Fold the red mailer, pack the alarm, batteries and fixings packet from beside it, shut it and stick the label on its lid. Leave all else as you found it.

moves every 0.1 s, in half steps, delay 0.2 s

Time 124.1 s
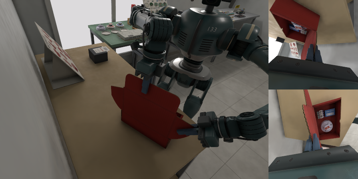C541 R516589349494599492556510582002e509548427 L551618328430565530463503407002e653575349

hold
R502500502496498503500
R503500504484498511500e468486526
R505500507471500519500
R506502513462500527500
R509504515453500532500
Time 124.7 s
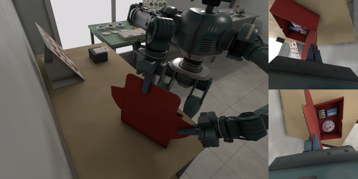C541 R516589350487597481555523580002e503546432 L551618328430565530463502407002e653575349

R509506515447498537500e458476554
R509510515445498538500e472480541
R511512514445498538500
R510514512445498538500
R508516511445498538500
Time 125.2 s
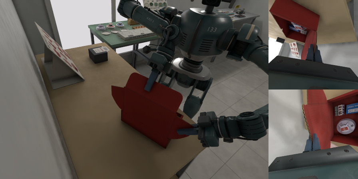C541 R518591353459570441540572557002e494541443 L551618328430565530463502407002e653575349

R508518509445498538500
R508518509447498535500
R505520507447498535500e523546458
R505522505447498535500e531552452
R503522504449498533500e527568457
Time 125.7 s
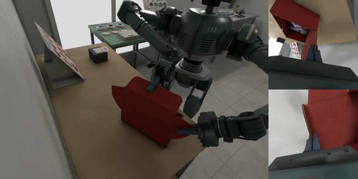C541 R520595355444516419509599513002e496549436 L551618328430565530462502407003e654575349

R503520504458500527500e515578471
R503514504476500516500
hold
hold
R503506504500498498540
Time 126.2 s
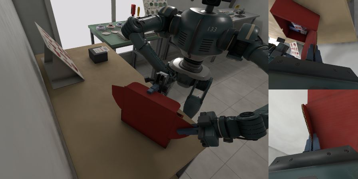C541 R520597355445479419488598483002e501562430 L551618328430565530462502407003e654575349

R503506504500498498540e496512503
R501504504500500500540e493518505
R501504504500500500540e491518506 Le498494498
R505504507500500500534e493520505
R519508531502500500500e485534509
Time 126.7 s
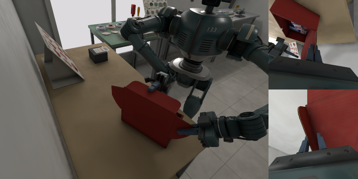C541 R521598356445479419489598482036e499564431 L551618328430565530463503407002e653575349

R532512556505500495500e477548520
R518512572511500480500e462540537
R498512575516496463500e448520555
R473502569518494448500
R458496562518492438500
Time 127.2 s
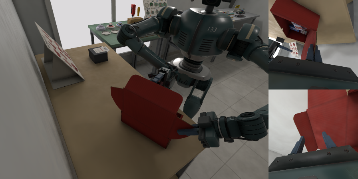C541 R525601370445493417503599490061e491572438 L551618328430565530464503407002e653574349

R446494556519492432500
R444496552519490432500e431468658 Le500500500
R441498544519490432500
R435500537519490432500
R432504528521490434500
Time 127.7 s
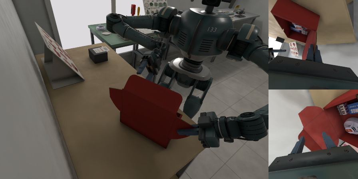C541 R511601384461538416558581509061e473566474 L551618328430565530464503407002e653574349

R431504522520490436500
R436504515518492438500
R443504512517492442500
R447506509515492447500
R449508500516490449500e500516510
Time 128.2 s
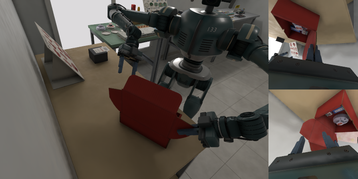C541 R494601390497563423591534525061e473563504 L551618328430565530464503407002e653574349

R452512492516486451500e495528485
R458520477512468463500e489536449
R461524462505448479500e490540418 Le500502500
R470524454500442490500
R478524455499450494500
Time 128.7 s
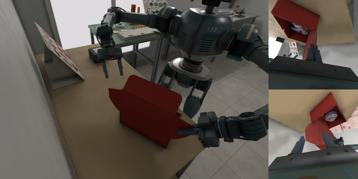C541 R482604387532567433591499542061e472568501 L551618328430565530464503407002e653574349

R488516467497468496500
R493508485498486498500
hold
hold
R497500496
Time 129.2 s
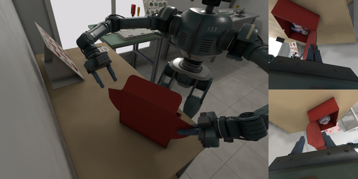C541 R478608379554564446573496568061e472574481 L551618328430565530464503407002e653574349

R491504481502496500500
R490508463504492497500
R512520451504494497500
R538532451
R551538453
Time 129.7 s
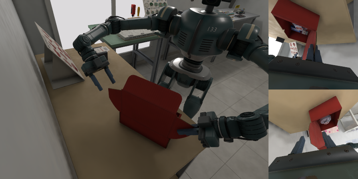C541 R478609373557565449571494571061e474575472 L551618328430565530464504407002e653574349

R550534457e511512468
R537526467e508504474
R523514482
R509506492500500500500
hold
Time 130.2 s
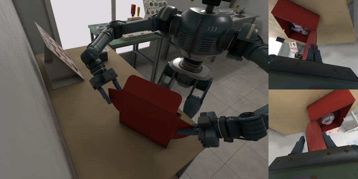C541 R489617363556565449571494571061e476578465 L551618328430565530464504407002e653574349

hold
hold
R498500500500500500460
R500500500500500500460
R500500500500500500460
R500500500500500500460
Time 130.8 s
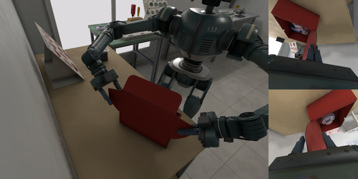C541 R489617363556565449570494571051e476578464 L551618328430565530464504407002e653574349

R498500500500500500460
R500500500500500500467
hold
hold
hold
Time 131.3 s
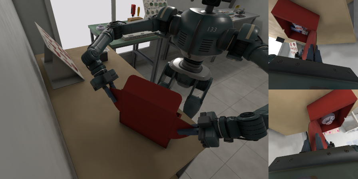C541 R489617363557565449570494571007e476578464 L551618328430565530463503407002e653574349

hold
R503500504502514500500 L500500500500492500500
R508500509502538502500 L500500502500476498500
R512500512503558504500 L501500506502466498500
R514500510505564503500e483454558 L501502506502464498500
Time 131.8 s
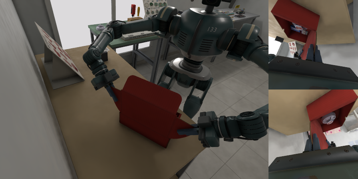C541 R490617364550566443578495562002e475577469 L551618328429566525470504405002e655573349

R513500506505560503500e489434532 L501502506501462496500
R513502504505552503500e498434511 L499502506501458496500
R512502502504546501500 L501502508501456496500e509440505
R510502500504542501500e502476489 L501504508501458496500e497434505
R508502499504540501500e502504488 L499504508501462496500e488442504
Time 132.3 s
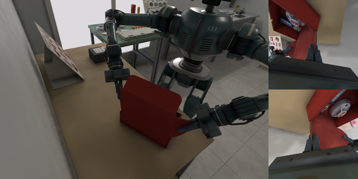C541 R492617366517567428598496520002e472566478 L551618330425567502502504400002e661567350

R506502497502538502500e502518486 L499506508501464496500e488468502
R506500497502536502500 L500506510501464496500e489502498
R508502497504544501500 L498508511501458496500e491532493
R509502494505556503500 L494508511501446494500e470546489
R511500494503564504500 L492508512501436494500e443536487
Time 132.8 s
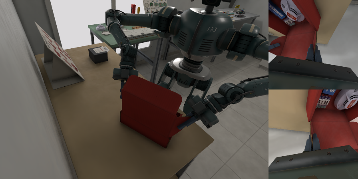C541 R495617366488568428598498481002e473566474 L550617332431567473539503408002e660558351

R509500492503566504500 L490508512501432496500e421518489
R510504496495554505500 L489510510501432496500e402504494
R510510509484530511500 L489510508501432496500
R511516518472510517500 L493514509498446498500
R512522522465502520500 L505518515489468506500
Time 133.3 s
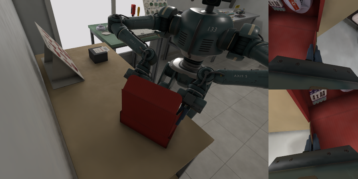C541 R499617365452564440578500438003e479568457 L548617335459566437584500445003e640563349

R512526524465502520500 L515520520482488513500
R514532524467502520500 L517522519478496514500
R512538522470502517500 L515524518476496514500
R510542523474500513500e508546499 L515528518474496514500e483534505
R508544521479500510500 L515530518476498512500e479532506
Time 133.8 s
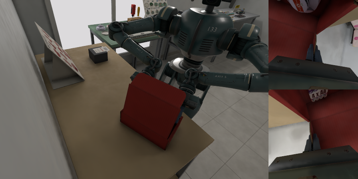C541 R502620370443536426578497438003e479577458 L550620340460547421590503457003e633569349

R505548519483500505500 L513532516479498510500
R505550515488502502500 L511534514483496507500
R502550514494502501500 L510536511485496507500
R500544510500500498500 L507536507488498504500
R497536507 L505536505494498501500
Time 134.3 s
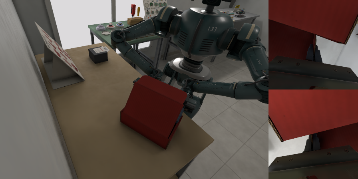C541 R505626374439507421579494439003e482589456 L553626345455515412589507456003e627581351

L505534503500496498500
hold
hold
hold
hold
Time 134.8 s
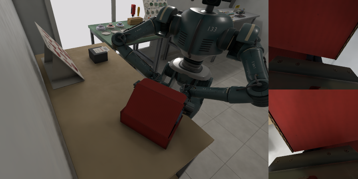C541 R505629375440506420580493440003e483591456 L553628346455506411589509455002e625585352

R494510501509502494540
R494510503509502494540
R495508505507502493540
R497506509509500494540
R508498521512496500540
R518486536517494505540e486476513
R530472560524494496540e479464522
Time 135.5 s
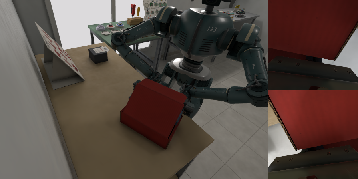C541 R505629377441510420580495440024e482590458 L553629346454506411589509455002e625586352

R533462576532496483540
R495464580538506473539
R451472573546512470500e461436594
R432472552554506473500e465412603
R438464531561494476500e479412593 Le502502500
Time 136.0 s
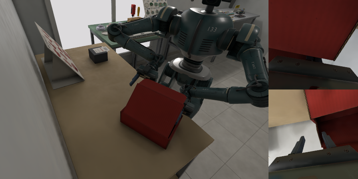C541 R506621395444541428579501439069e474578471 L553629346454507411589509455002e626586352

R457456511563484479500e492426560 Le502502500
R475452498564474481500
R494448489562462486500
R507442481559450488500
R526442473555440489500
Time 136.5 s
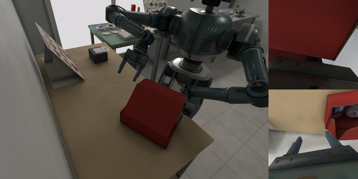C541 R496608398464582455589516458081e472559484 L553629346454507411589509455002e626586352

R541446467549436490500
R560462458541430491500
R571480452535426492500
R583494448531426491500
R590502442529426491500
